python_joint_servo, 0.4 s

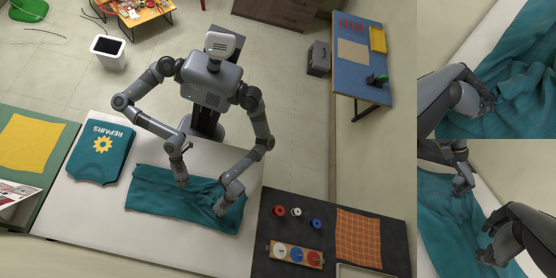R joints 55 44 -65 120 36 -63 50, 523 57 130, 8 8 -99, 76 64 11, 34, tips 17 21 123, 26 73 124, 6 72 124, -15 73 121. L joints 13 41 -16 108 37 -72 15, 578 281 29, -7 2 -100, -97 24 7, 0, tips 16 -37 125, 24 -51 125, 6 -49 125, -13 -48 121. Torso joints 623. Base. Camera 781 128 1324, -40 -2 -92, -35 93 13
right.servo_j([0.964, 0.765, -1.139, 2.101, 0.635, -1.095, 0.871])
right.gripper.move(0.034)
right.move_thumb(0.017, 0.021, 0.123)
right.move_index(0.026, 0.073, 0.124)
right.move_middle(0.006, 0.072, 0.124)
right.move_ring(-0.015, 0.073, 0.121)
left.servo_j([0.225, 0.724, -0.279, 1.884, 0.642, -1.264, 0.255])
left.gripper.move(0.000)
left.move_thumb(0.016, -0.037, 0.125)
left.move_index(0.024, -0.051, 0.125)
left.move_middle(0.006, -0.049, 0.125)
left.move_ring(-0.013, -0.048, 0.121)
torso.move(0.623)
base.move(0.000, 0.000, 0.000)

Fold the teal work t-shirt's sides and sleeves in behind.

right.move_index(0.026, 0.072, 0.124)
right.move_middle(0.006, 0.073, 0.124)
left.servo_j([0.229, 0.727, -0.275, 1.890, 0.646, -1.273, 0.257])
left.move_thumb(0.023, -0.081, 0.100)
left.move_index(0.022, -0.024, 0.111)
left.move_middle(0.006, -0.036, 0.118)
left.move_ring(-0.012, -0.047, 0.121)
